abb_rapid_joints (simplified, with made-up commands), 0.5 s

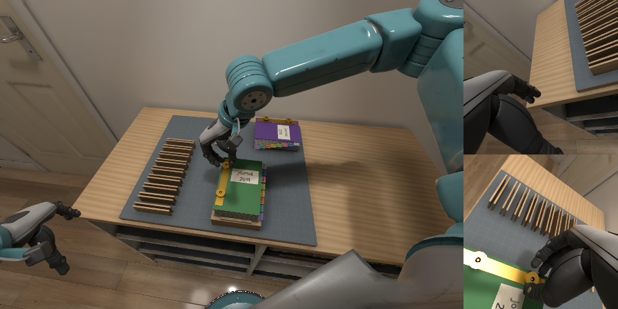R joints 118 42 -111 120 82 -59 41, 449 -127 129, -22 -19 -96, 73 62 -29, 23, tips 16 28 124, 24 66 125, 6 66 125. L joints 25 31 -12 144 27 -114 35, 411 237 102, -8 0 -100, -100 0 8, 96, tips 15 12 123, 21 -106 124, 4 -106 125. Torso joints 220. Base. Head -23 50. Camera 176 -30 508, 59 -25 -77, -39 -92 0
T_ROB_R: MoveAbsJ [118.2,41.6,-111.4,120.3,81.7,-59.2,40.9], v10, fine, tool0;
T_ROB_R: g_MoveTo 23.0;
T_ROB_R: Set_thumb [15.7,28.1,124.0];
T_ROB_R: Set_index [23.7,65.9,125.0];
T_ROB_R: Set_middle [6.2,66.1,125.3];
T_ROB_L: MoveAbsJ [24.9,31.5,-11.8,144.0,26.9,-113.7,35.0], v10, fine, tool0;
T_ROB_L: g_MoveTo 96.0;
T_ROB_L: Set_thumb [15.2,12.0,123.1];
T_ROB_L: Set_index [21.2,-105.7,124.2];
T_ROB_L: Set_middle [4.1,-106.2,125.3];
Set_torso [219.5];
Set_base [0.0,0.0,0.0];
Set_head [-23.2,50.4];

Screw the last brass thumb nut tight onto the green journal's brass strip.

T_ROB_R: MoveAbsJ [113.2,37.5,-105.3,108.7,106.5,-64.9,-37.3], v100, fine, tool0;
T_ROB_R: Set_thumb [15.9,27.9,124.0];
T_ROB_R: Set_index [23.6,65.4,125.0];
T_ROB_R: Set_middle [6.2,66.1,125.4];
T_ROB_L: MoveAbsJ [25.3,31.5,-11.7,144.2,27.1,-114.2,35.0], v10, fine, tool0;
Set_torso [217.9];
Set_base [0.0,0.1,0.0];
Set_head [-23.1,50.4];
